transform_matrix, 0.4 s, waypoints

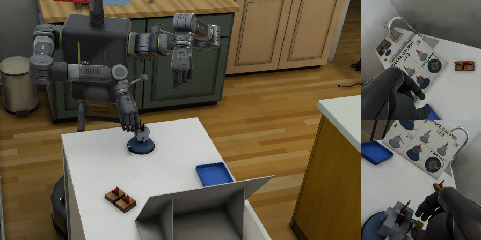R 403 215 106, 13 15 -98, 92 34 18, 19, tips 15 30 124, 21 64 125, 4 64 125, -12 65 122, -28 67 110. L 500 369 383, 0 0 -100, -100 0 0, 4, tips 15 -33 124, 15 -61 126, 6 -44 74, -10 -40 66, -21 -39 60. Base. Camera 2086 356 1339, -82 2 -57, -3 100 8
right matrix: -0.360 0.923 0.133 0.403 0.928 0.340 0.151 0.215 0.094 0.178 -0.980 0.106; gripper: 0.019; thumb: 0.015 0.030 0.124; index: 0.021 0.064 0.125; middle: 0.004 0.064 0.125; ring: -0.012 0.065 0.122; little: -0.028 0.067 0.110
left matrix: 0.000 -1.000 -0.002 0.500 -1.000 0.000 0.000 0.369 0.000 0.002 -1.000 0.383; gripper: 0.004; thumb: 0.015 -0.033 0.124; index: 0.015 -0.061 0.126; middle: 0.006 -0.044 0.074; ring: -0.010 -0.040 0.066; little: -0.021 -0.039 0.060
base: 0.000 0.000 0.000

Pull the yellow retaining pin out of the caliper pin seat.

right matrix: -0.360 0.923 0.134 0.402 0.928 0.340 0.151 0.216 0.094 0.179 -0.979 0.106; gripper: 0.008; thumb: 0.015 0.035 0.124; index: 0.021 0.059 0.125; middle: 0.004 0.059 0.125; ring: -0.012 0.060 0.122; little: -0.028 0.061 0.110
left matrix: 0.000 -1.000 -0.002 0.500 -1.000 0.000 -0.001 0.369 0.001 0.002 -1.000 0.383; gripper: 0.005; thumb: 0.015 -0.032 0.125; middle: 0.006 -0.044 0.075; ring: -0.010 -0.040 0.067; little: -0.022 -0.039 0.060
